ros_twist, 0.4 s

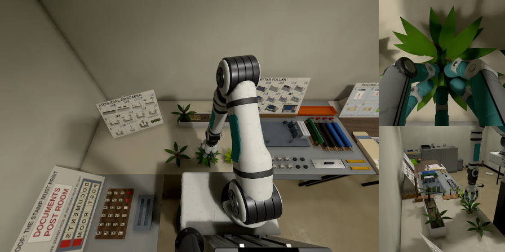R 388 58 126, -1 0 -100, 81 58 -1, 22, tips 0 -19 146, 18 -6 146, 11 16 146, -11 15 147, -19 -6 146. Base. Head 0 57. Camera 12 187 1048, 54 0 -84, 0 -100 0

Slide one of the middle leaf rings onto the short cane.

twist: {linear: {x: 0.000, y: 0.002, z: -0.067}, angular: {x: 0.00, y: -0.02, z: 0.03}}
gripper: {position: 0.023}
thumb: {thumb_x: 0.000, thumb_y: 0.000, thumb_z: 0.000}
index: {index_x: 0.000, index_y: 0.000, index_z: 0.000}
middle: {middle_x: 0.000, middle_y: 0.000, middle_z: 0.000}
ring: {ring_x: 0.000, ring_y: 0.000, ring_z: 0.000}
little: {little_x: 0.000, little_y: 0.000, little_z: 0.000}
cmd_vel: {linear: {x: 0.000, y: 0.000}, angular: {z: 0.000}}
head: {pan: 0.00, tilt: 0.00}
